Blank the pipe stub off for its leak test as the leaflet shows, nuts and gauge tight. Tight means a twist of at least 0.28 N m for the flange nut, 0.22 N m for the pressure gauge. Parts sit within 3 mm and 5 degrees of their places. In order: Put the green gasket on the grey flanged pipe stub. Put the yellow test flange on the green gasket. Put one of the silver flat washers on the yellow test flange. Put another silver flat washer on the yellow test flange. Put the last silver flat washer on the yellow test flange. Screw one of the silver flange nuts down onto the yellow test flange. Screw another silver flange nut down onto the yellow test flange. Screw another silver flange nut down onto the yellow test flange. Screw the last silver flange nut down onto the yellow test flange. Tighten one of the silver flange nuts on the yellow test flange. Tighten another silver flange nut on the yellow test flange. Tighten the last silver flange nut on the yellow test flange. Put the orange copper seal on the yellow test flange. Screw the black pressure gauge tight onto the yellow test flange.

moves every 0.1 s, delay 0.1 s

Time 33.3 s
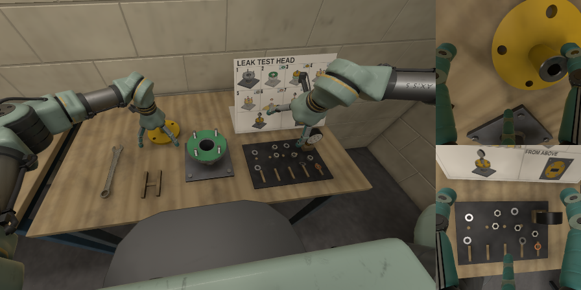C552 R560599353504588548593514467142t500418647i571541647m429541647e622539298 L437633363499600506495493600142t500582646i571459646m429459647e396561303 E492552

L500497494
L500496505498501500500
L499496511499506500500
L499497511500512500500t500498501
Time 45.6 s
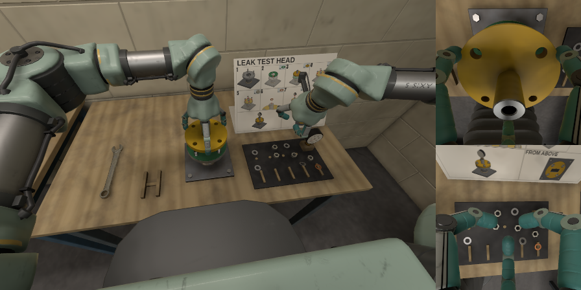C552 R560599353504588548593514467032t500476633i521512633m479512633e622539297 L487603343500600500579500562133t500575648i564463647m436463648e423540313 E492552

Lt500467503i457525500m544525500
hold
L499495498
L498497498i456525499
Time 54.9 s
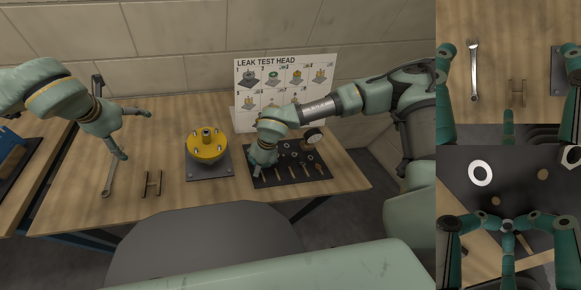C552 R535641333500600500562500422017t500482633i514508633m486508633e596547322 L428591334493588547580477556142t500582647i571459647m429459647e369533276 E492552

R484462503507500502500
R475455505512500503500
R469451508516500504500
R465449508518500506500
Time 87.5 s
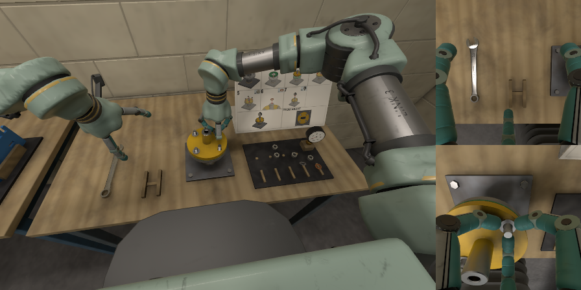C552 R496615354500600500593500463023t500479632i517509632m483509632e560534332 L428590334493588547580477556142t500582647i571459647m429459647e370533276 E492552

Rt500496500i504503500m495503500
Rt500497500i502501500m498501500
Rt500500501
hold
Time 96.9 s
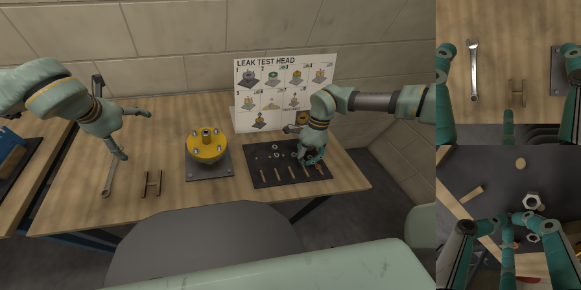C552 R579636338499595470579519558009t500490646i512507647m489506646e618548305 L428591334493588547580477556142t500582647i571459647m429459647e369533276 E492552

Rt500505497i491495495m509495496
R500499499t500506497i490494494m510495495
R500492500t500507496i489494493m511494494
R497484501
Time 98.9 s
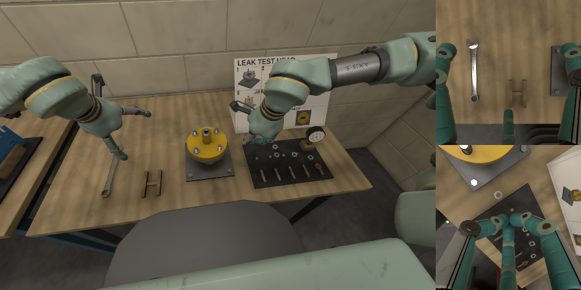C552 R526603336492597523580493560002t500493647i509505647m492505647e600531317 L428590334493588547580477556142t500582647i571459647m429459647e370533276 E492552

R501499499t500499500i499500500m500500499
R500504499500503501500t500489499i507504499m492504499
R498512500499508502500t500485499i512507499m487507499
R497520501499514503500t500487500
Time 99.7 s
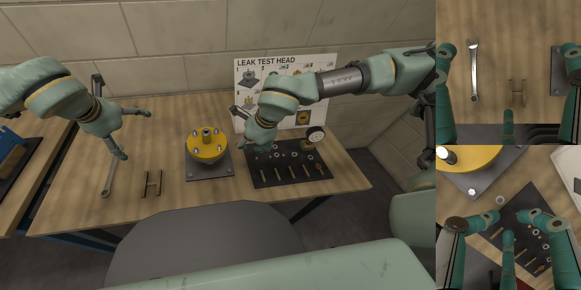C552 R524613337492597523592498540029t500477647i520512646m480512647e597541321 L428590334493588547580477556142t500582647i571459647m429459647e369533276 E492552

R497527501499518504500
R497524501499516504500
R497519501499513503500
R498511500499508502500
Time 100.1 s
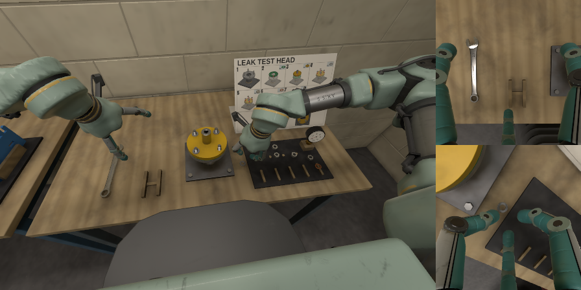C552 R523623338492597523598503519030t500477647i520512647m480512647e595549322 L428590334493588547580477556142t500582647i571459647m429459647e369533276 E492552

hold
R500500499
hold
hold
hold
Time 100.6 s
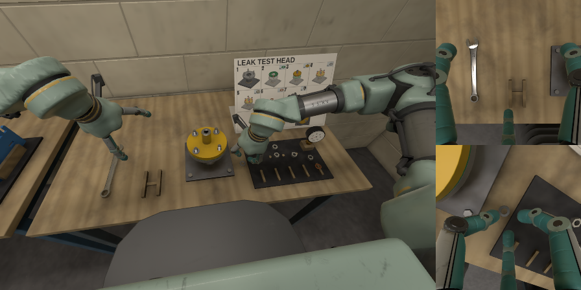C552 R523625338492597523599504514030t500477647i520512647m480512647e595550323 L428590334493588547580477556142t500582647i571459647m429459647e369533276 E492552

hold
R501499499
hold
R501499499
R501499499
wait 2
R500506499496501499500
R499513500491501497500
R498520501486500495500
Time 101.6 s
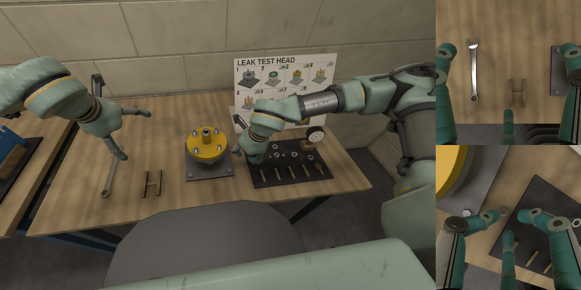C552 R523626338493597522599504514030t500477647i520512647m480512647e595550323 L428590334493588547580477556142t500582647i571459647m429459647e369533276 E492552

R497522501484500495500
R497521500487500496500
R496519499491500498500
R497515499496500499500
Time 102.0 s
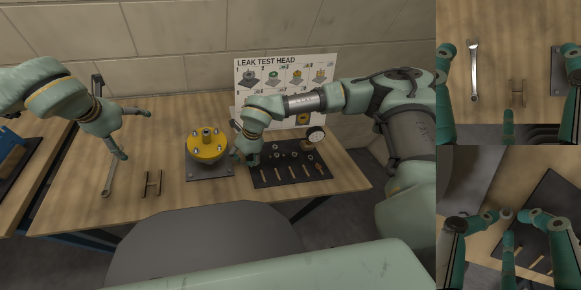C552 R522635338499600503599500513030t500477647i520512647m480512647e588555326 L428590334493588547580477556142t500582647i571459647m429459647e369533276 E492552

R498512499
R500507499
hold
hold
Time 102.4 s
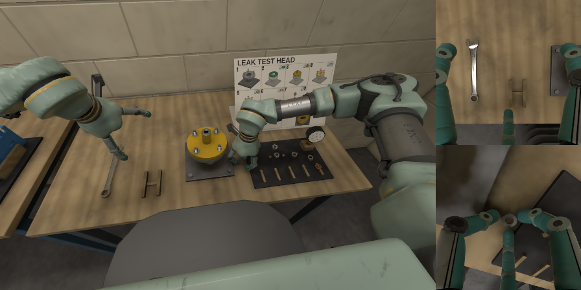C552 R521639338500600500599500513030t500477647i520511646m480512647e587557326 L428590334493588547580477556142t500582647i571459647m429459647e369533276 E492552

Rt500505500i497498500m504498500
R501500499i496498500m504497500
R501501499t500506500i496498500m505497500
Rt500506500i496498500m505497500
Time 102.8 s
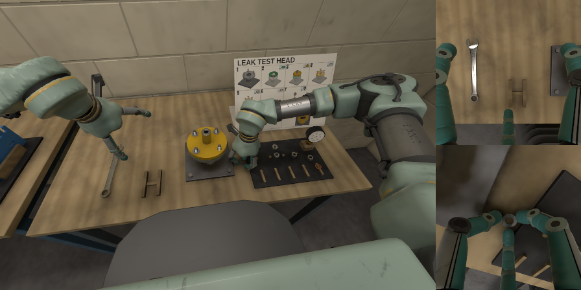C552 R521639338500600500599500513022t500482647i517510646m483510647e587557326 L428590334493588547580477556142t500582647i571459647m429459647e369533276 E492552

R502501499t500505500i496498500m505497500
Rt500506500i496498500m505497500
Rt500506500i496497500m505497500
Rt500506500i496497500m505497500
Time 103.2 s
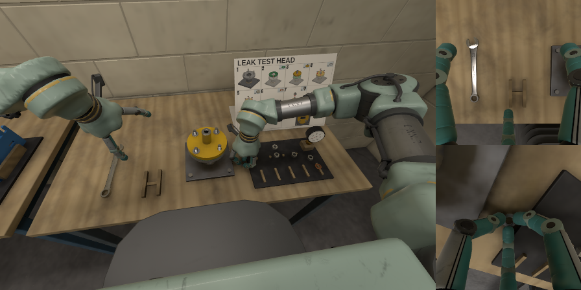C552 R522639338500600500599500513011t500489647i513508647m488507647e587557326 L428590334493588547580477556142t500582647i571459647m429459647e369533276 E492552

Rt500506500i495497500m505497500
Rt500502499i495497499m506497499
Rt500501499i499499499m507496499
Rt500506497i494497497m507496496
Rt500510496i490495495m511494494
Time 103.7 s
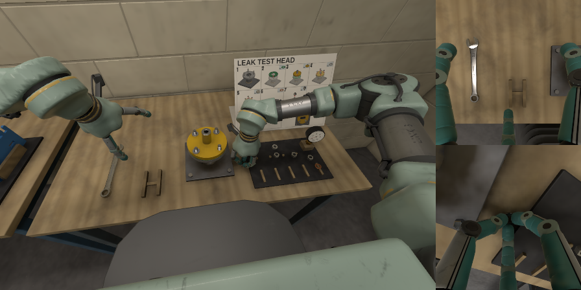C552 R522639338500600500599500513008t500490648i512506648m489506648e587557326 L428590334493588547580477556142t500582647i571459647m429459647e369533276 E492552

Rt500510495i488494494m511494493
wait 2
R501499500
R501495500
R502491500
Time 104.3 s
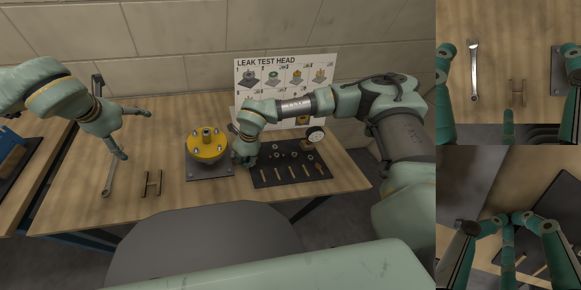C552 R522638338500600500599500513008t500491647i512507648m489506648e587557326 L428590334493588547580477556142t500582647i571459647m429459647e369533276 E492552

R503488499
hold
R501495498
hold
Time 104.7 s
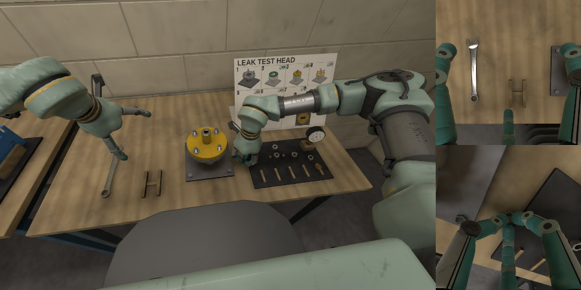C552 R522636338500600500599500513008t500491647i512507648m489506648e588555326 L428590334493588547580477556142t500582647i571459647m429459647e369533276 E492552

R500498499
hold
R501497499
R501491499
R500481499
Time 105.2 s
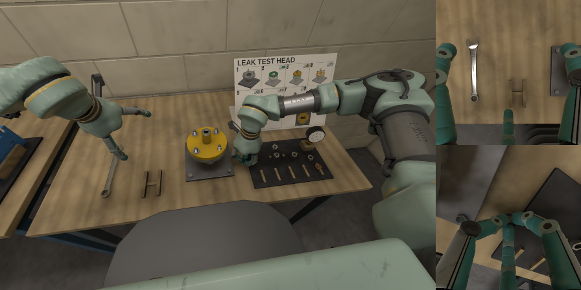C552 R522635338500600500599500513008t500491647i512507648m489506648e588554326 L428590334493588547580477556142t500582647i571459647m429459647e369533276 E492552

R495468499500499500500
R490458498
R485452497500498500500
R483449496
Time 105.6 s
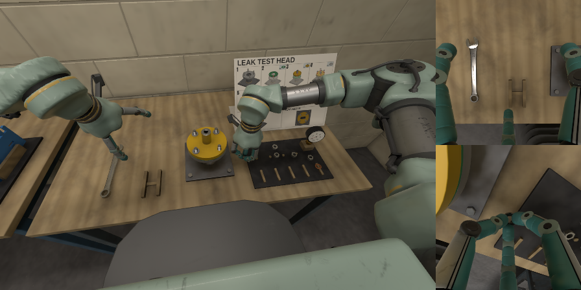C552 R520624338500600500599500514008t500491647i512507648m489506648e587546326 L428590334493588547580477556142t500582647i571459647m429459647e369533276 E492552

R482448496500497500500
R480450496
R472459496499496500500
R463471495499495499500
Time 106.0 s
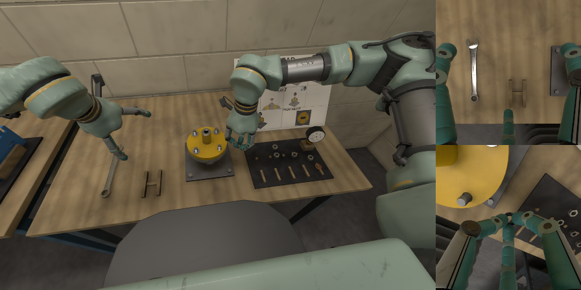C552 R513606337500600501599500517008t500491647i512507648m489506648e581535327 L428590334493588547580477556142t500582647i571459647m429459647e369533276 E492552

R461484494500495499500
R466493494500496500500
R480498496
R492499498
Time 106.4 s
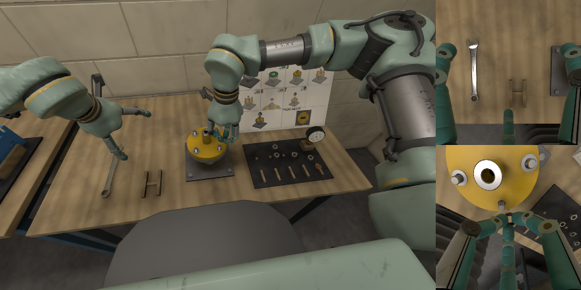C552 R500600335501600500597500522008t500491647i512507648m489506648e569532330 L428590334493588547580477556142t500582647i571459647m429459647e370533276 E492552

hold
hold
hold
hold
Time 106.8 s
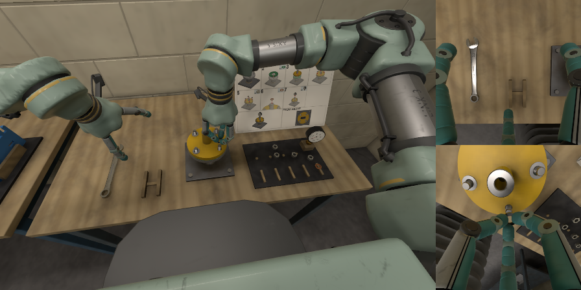C552 R499600335500600500597500523008t500491647i512507648m489506648e568533330 L428590334493588547580477556142t500582647i571459647m429459647e370533276 E492552

hold
R501500499
R501503499
R501505498
R501506498
R500505498
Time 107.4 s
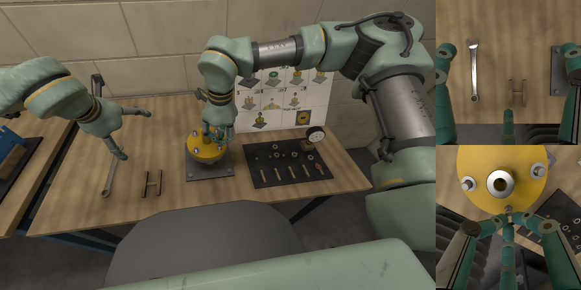C552 R499602335500600500597500523008t500491647i512507648m489506648e568534330 L428590334493588547580477556142t500582647i571459647m429459647e370533276 E492552

R500505499
R500505499
R501506499
R501506499
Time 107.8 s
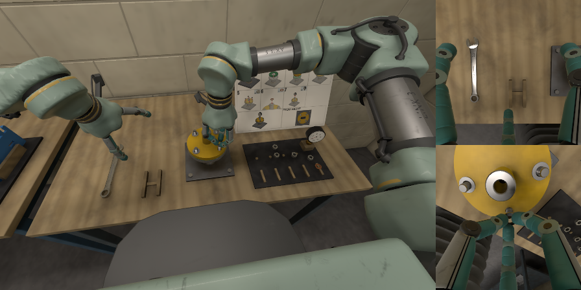C552 R499604335500600500597500523008t500491647i512507648m489506648e568535331 L428590334493588547580477556142t500582647i571459647m429459647e370533276 E492552

R501506499
R501505499
R501505498
R501505498
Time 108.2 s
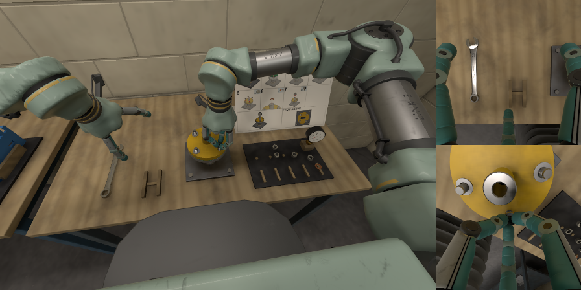C552 R499607335500600500597500523008t500491647i512507648m489506648e568537331 L428590334493588547580477556142t500582647i571459647m429459647e370533276 E492552

R501503499
hold
hold
hold
Rt500507497i491495495m509495495
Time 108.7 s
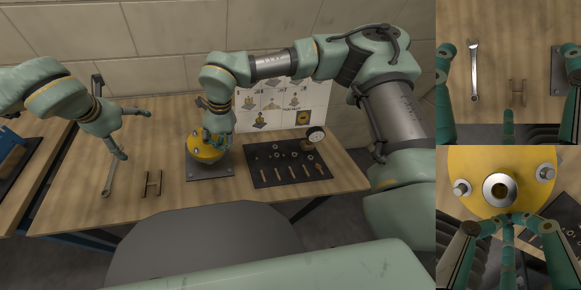C552 R499608335500600500597500523008t500491647i512507648m489506648e568537331 L428590334493588547580477556142t500582647i571459647m429459647e370533276 E492552

Rt500497498i498499497m501499497
Rt500488499i506504498m492504498
Rt500485500i508505499m490506499
Ri509505500m490506500
Ri505503501m495503501
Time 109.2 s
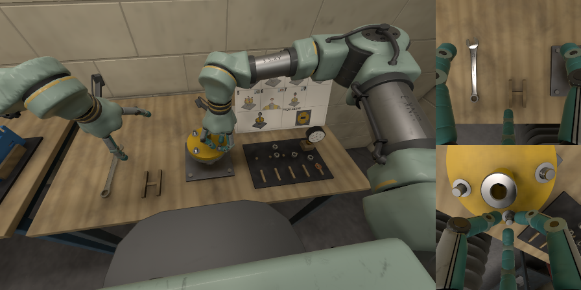C552 R499608335500600500597500523028t500477647i519511646m481511646e568538331 L428590334493588547580477556142t500582647i571459647m429459647e370533276 E492552

Rt500499500
hold
hold
R502488499
R505479500501499500500
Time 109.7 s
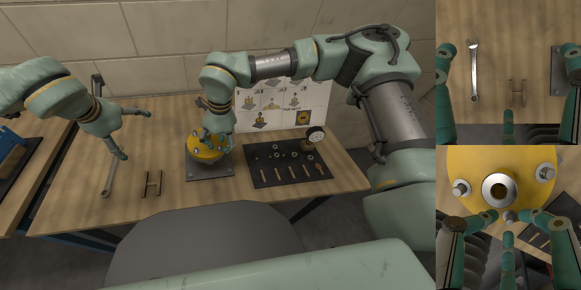C552 R499607335500600500597500523032t500476647i521512647m479512647e568537331 L428590334493588547580477556142t500582647i571459647m429459647e370533276 E492552

R518477505504499500500
R533485510508500499500
R547495515512500499500
R553503517513500499500
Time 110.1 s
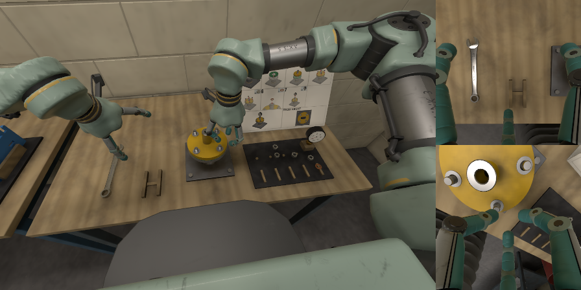C552 R508601339501600508597497523032t500476647i521512647m479512647e577532328 L428590334493588547580476556142t500582647i571459647m429459647e370533276 E492552

R554512517513500500500
R553518517513500499500
R551523516513500499500
R550525516513500499500
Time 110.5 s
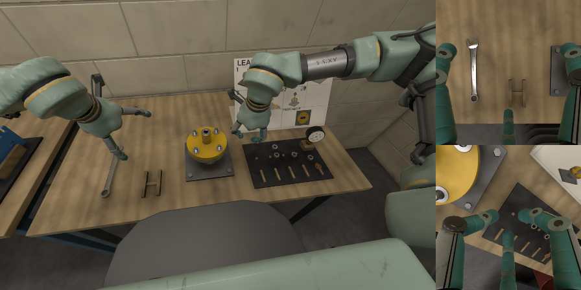C552 R527607346501597525597493522032t500476647i521512647m479512647e594535321 L428590334493588547580477556142t500582647i571459647m429459647e369533276 E492552

R549527516513500499500
R549526516513500499500
R547525515512500499500
R544523513511500499500
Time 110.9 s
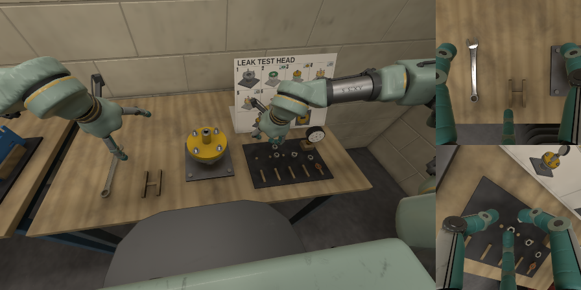C552 R543616352502593538597490521032t500476647i521512647m479512647e606540315 L428590334493588547580477556142t500582647i571459647m429459647e369533276 E492552

R536519511509500499500
R527514508507500500500
R515508505505500500500
hold
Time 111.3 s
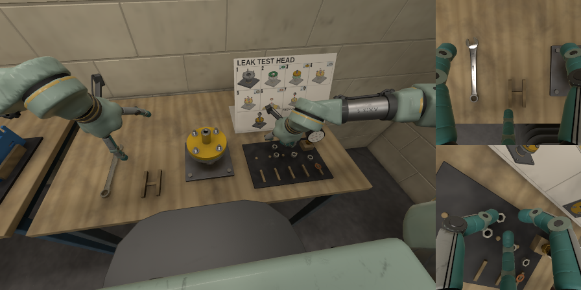C552 R556623357502588548597487520032t500476647i521512647m479512647e617547306 L428590334493588547580477556142t500582647i571459647m429459647e369533276 E492552

R501499499
hold
hold
R500499499
hold
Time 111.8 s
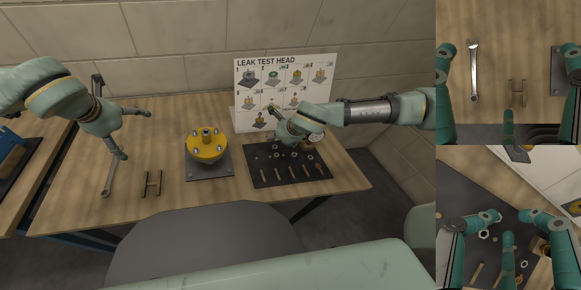C552 R556623357502587549597486520032t500476647i521512647m479512647e617548305 L428590334493588547580477556142t500582647i571459647m429459647e369533276 E492552

R500501500497500500500
R500503500492500500500
R499506500488500500500
R499508500484500501500
R499510501482500501500
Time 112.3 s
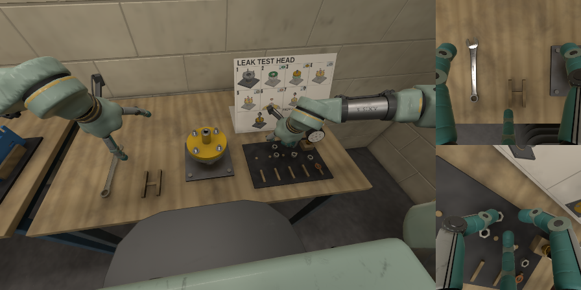C552 R556625357502592539597488521032t500476647i521512647m479512647e615547308 L428590334493588547580477556142t500582647i571459647m429459647e369533276 E492552

R500511501480500501500
R500512501480500501500e482498516
R500511500481500501500
R500511501484500501500
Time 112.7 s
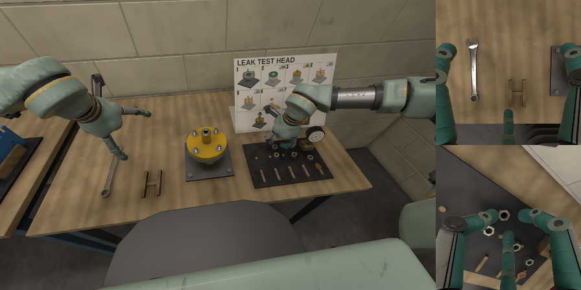C552 R556630357501599515597495523032t500476647i521512647m479512647e610546312 L428590334493588547580477556142t500582647i571459647m429459647e369533276 E492552

R500511500487500501500
R500513499492500501500
R500512499
R500509499499500500500
